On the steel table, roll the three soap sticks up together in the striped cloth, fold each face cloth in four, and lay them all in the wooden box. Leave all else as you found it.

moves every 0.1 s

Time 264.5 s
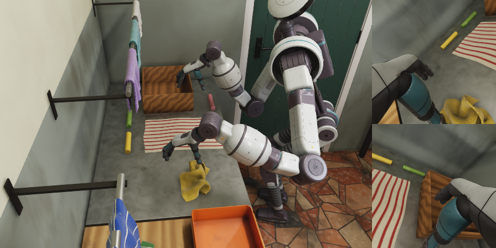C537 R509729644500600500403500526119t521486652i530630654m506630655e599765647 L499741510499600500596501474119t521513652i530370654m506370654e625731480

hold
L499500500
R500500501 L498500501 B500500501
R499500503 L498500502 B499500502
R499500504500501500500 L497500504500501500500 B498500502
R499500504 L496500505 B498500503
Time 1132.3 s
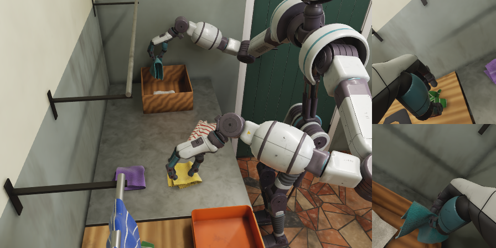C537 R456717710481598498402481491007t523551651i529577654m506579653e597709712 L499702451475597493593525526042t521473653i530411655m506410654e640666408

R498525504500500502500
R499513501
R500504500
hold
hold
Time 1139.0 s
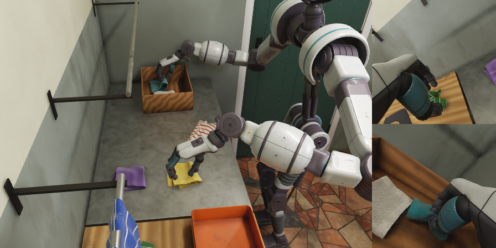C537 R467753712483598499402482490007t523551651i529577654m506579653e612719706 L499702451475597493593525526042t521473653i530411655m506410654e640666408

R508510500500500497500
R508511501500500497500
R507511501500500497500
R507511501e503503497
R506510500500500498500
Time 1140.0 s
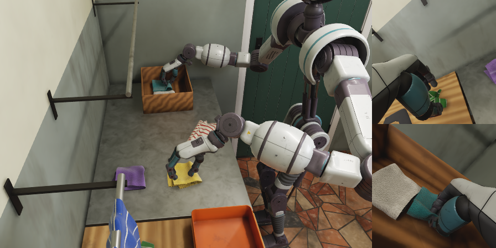C537 R473762713489599499401489490007t523551651i529577654m506579653e616720705 L499702451475597493593525526042t521473653i530411655m506410654e640666408

hold
hold
hold
R501499500t500511495i500490497m500497499
Rt499495499i501500499m500502500
R502500500t498481502i501509501m500508501
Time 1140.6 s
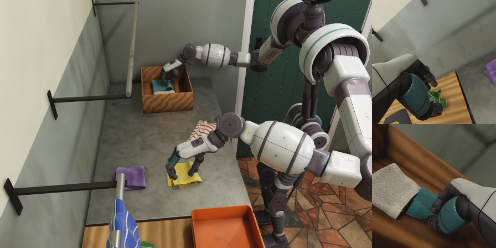C537 R473762713489599499401489490012t522547651i530578653m506581653e616720706 L499702451475597493593525526042t521473653i530411655m506410654e640666408

R502500500t499479502i500512501m500509501
R502499500500500499500t499481502i500510501
R502499500t500492500i500504500
R502499500t500498500
R503500500
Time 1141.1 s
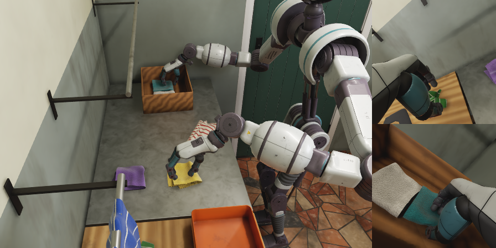C537 R474762713490600499401490490041t521527653i530588655m505588654e617720706 L499702451475597493593525526042t521473653i530411655m506410654e640666408

R503498500500500499500
hold
R502498501
R503498501500500499500
R504496501500500498500
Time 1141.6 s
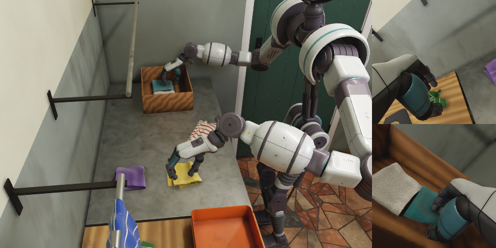C537 R476761713492600499401492490041t521527653i530588654m505588654e617719707 L499702451475597493593525526042t521473653i530411655m506410654e640666408

R504494500500500498500
R504492500500500498500
R503490500
R501488500500500499500
R499485500
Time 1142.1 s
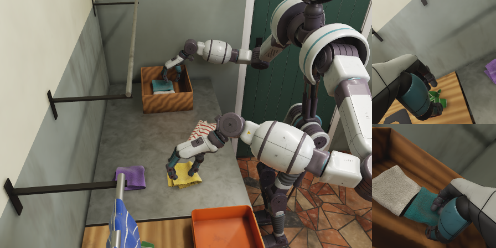C537 R478756713495600499401495490041t521527653i530588654m505588654e618717709 L499702451475597493593525526042t521473653i530411655m506410654e640666408

R498480499
R496475497500500501500
R495473496
R495472496
R495472495500500501500
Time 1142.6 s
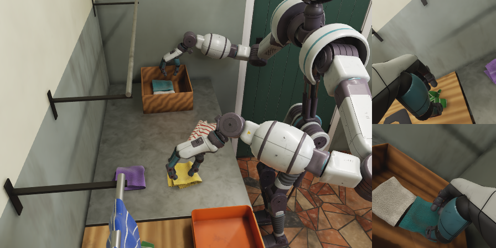C537 R475742712493600500401493490041t521527653i530588654m505588654e615714712 L499702451475597493593525526042t521473653i530411655m506410654e640666408

R494472492
R494473490500500501500
R494476489
R495482490499500501500e492500499
R497490494e495501498
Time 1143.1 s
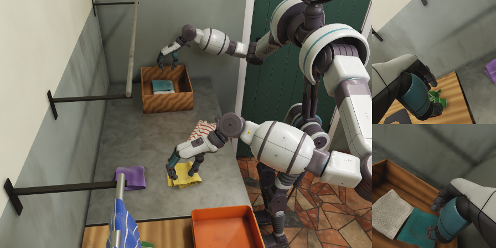C537 R472730707491600499401491491041t521527653i530588654m505589654e611712713 L499702451476597493593525526042t521473653i530411655m506410654e640666408

Re498501499
hold
hold
hold
hold
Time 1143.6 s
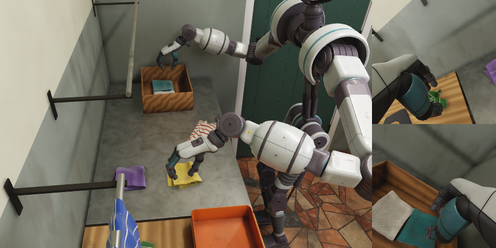C537 R472730707491600499401491491041t521527653i530588654m505589654e610712713 L499702451475597493593525526042t521473653i530411655m506410654e640666408

R497497492
R494493483500500501500
R492489474
R490488468500500501500
R489488462500500502500
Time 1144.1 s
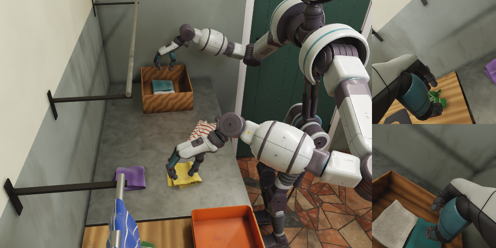C537 R468726695490599499401490491041t521527653i530588654m505589654e606713711 L499702451476597493593525526042t521473653i530411655m506410654e640666408

R489490459
R490492458
R490494458500499501500
R492498458e485511481
R493500457500500501500
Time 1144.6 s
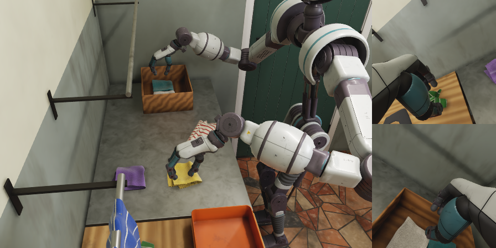C537 R464723673488599499401488490041t521527653i530588654m505589654e597717703 L499702451476597493593525526042t521473653i530411655m506410654e640666408

R494500455
R495501454
R495501453
R495502452499500501500
R495501450
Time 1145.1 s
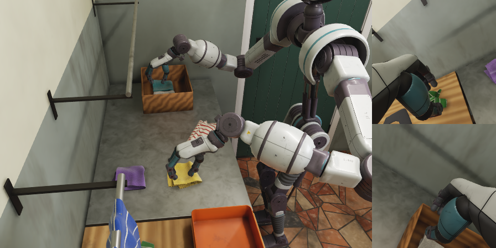C537 R461723648487599499401487491041t521527653i530588654m505589654e589722691 L499702451476597493593525526042t521473653i530411655m506410654e640666408

R496502449
R496502448
R496502448
R496502448
R496503448
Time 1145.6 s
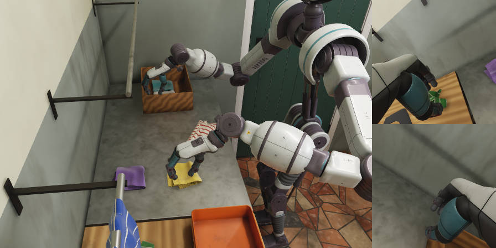C537 R459725620487599499401487491041t521527653i530588654m505589654e580727676 L499702451476597493593525526042t521473653i530411655m506410654e640666408

R497503448
R497504448
R497503449500499501500
R497504450
R497504450500500501500
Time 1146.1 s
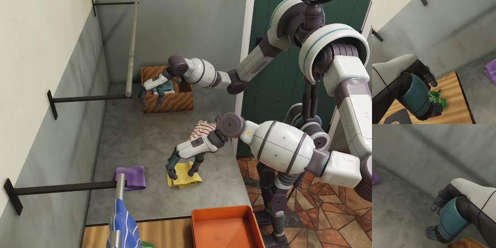C537 R457726593486599499401486490041t521527653i530588654m505589654e572730658 L499702451476597493593525526042t521473653i530411655m506410654e640666408

R497505449
R497506448
R497508447e486496474
R497510446e482491483
R497510446500500501500e475484492
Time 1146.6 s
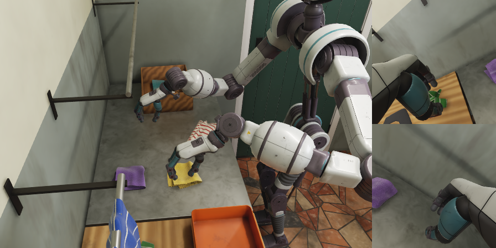C537 R455731565486599499401486490041t521527653i530588654m505589654e565729642 L499702451476597493593525526042t521473653i530411655m506410654e640666408

R498512446e472481494
R497513447499500501500e473480491
R497514448e478484483
R498514450e487491473
R499516454e494497468
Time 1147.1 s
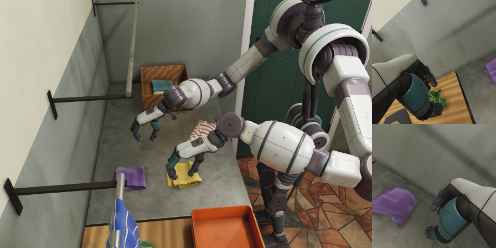C537 R454738538486599499401486491041t521527653i530588654m505589654e552720633 L499702451476597493593525526042t521473653i530411655m506410654e640666408

R498516457499499501500
R498515462
R498516466
R498518471
R499520474
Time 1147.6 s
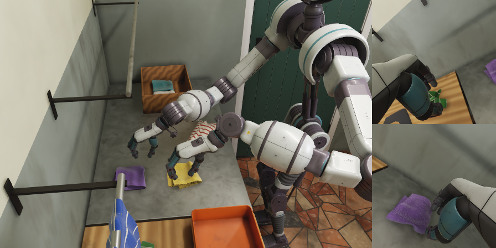C537 R453747519485599499402485490041t521527653i530588654m505589654e552719617 L499702451476597493593525526042t521473653i530411655m506410654e640666408

R499521477
R499521479
R499519484e500497488
R499515489e495494496
R499508495e494495500
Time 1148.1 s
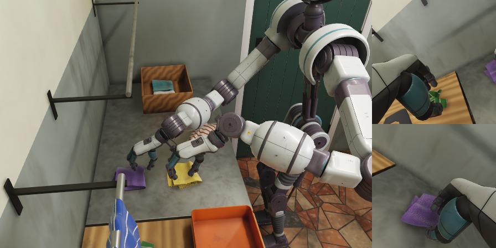C537 R452757510485599499402485490041t521527653i530588654m505589654e552718609 L499702451475597493593526526042t521473653i530411655m506410654e640666408

hold
R500500501500500500500
hold
hold
R500501500
